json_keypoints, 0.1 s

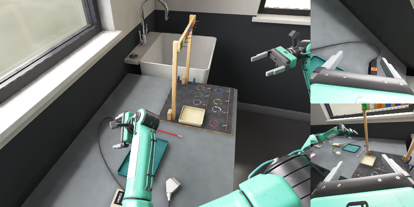R 556 -89 1081, 19 94 -28, 98 -18 5, 110. L 570 581 914, 58 47 -67, 82 -34 47, 110. Camera -38 613 1549, 73 -25 -64, -35 -94 -4
{"right": {"points": [533.5, -202.2, 1115.0, 491.9, -77.6, 1077.9, 619.6, -100.9, 1084.0]}, "left": {"points": [500.7, 524.5, 993.7, 623.1, 559.0, 944.1, 516.9, 602.7, 883.0]}}

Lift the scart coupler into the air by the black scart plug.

{"right": {"points": [533.8, -202.3, 1115.1, 492.1, -77.7, 1078.2, 619.9, -100.9, 1084.4]}, "left": {"points": [528.0, 522.7, 975.9, 645.3, 559.3, 916.6, 533.9, 601.2, 864.4]}}
